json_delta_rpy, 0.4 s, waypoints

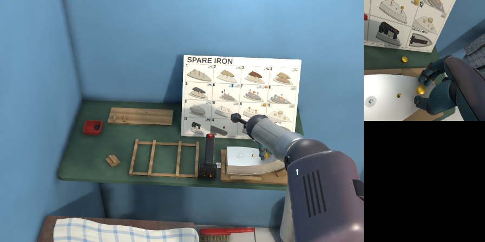R 391 -275 920, 0 1 -100, 14 -99 -1, 26, tips 15 26 125, 24 67 126, 6 68 125, -10 40 66, -21 39 59. Base. Camera -202 623 2014, 56 -48 -67, -66 -75 0

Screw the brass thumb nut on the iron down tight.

{"arm": {"position": {"x": 0.1, "y": 0.0, "z": 0.5}, "rotation": {"roll": -0.6, "pitch": -0.4, "yaw": 33.1}, "grip": 0.28, "thumb": {"thumb_x": -0.2, "thumb_y": -0.3, "thumb_z": 0.0}, "index": {"index_x": 0.0, "index_y": 0.0, "index_z": 0.4}, "middle": {"middle_x": 0.0, "middle_y": 0.8, "middle_z": -0.1}, "ring": {"ring_x": -0.1, "ring_y": 1.1, "ring_z": -1.0}, "little": {"little_x": 0.4, "little_y": 0.1, "little_z": 0.1}}, "base": {"forward": -0.3, "left": -0.1, "turn_left": 0.0}}
